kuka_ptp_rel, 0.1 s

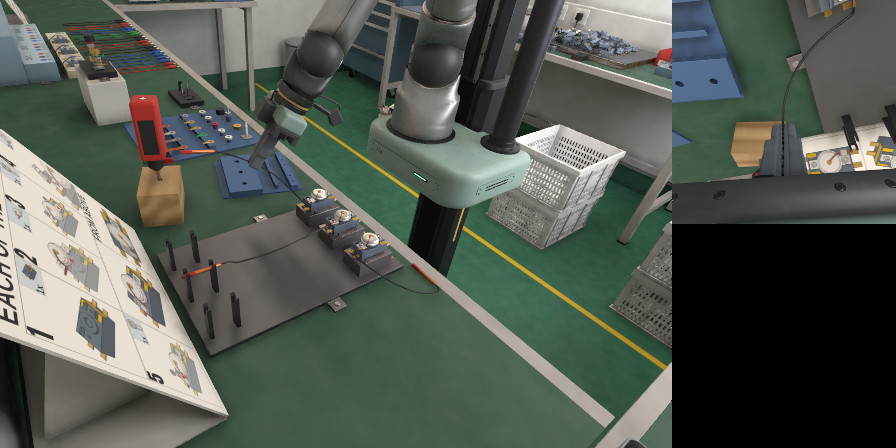R joints -49 21 -48 140 -49 -6 72, 471 -1 121, 50 -14 -86, 26 97 -1, 0. Torso joints 465. Base. Camera 772 632 503, -50 -63 -60, -82 57 8

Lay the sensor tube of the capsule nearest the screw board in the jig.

PTP_REL {A1 8.36, A2 -0.90, A3 9.21, A4 -1.64, A5 -4.83, A6 1.85, A7 1.32}
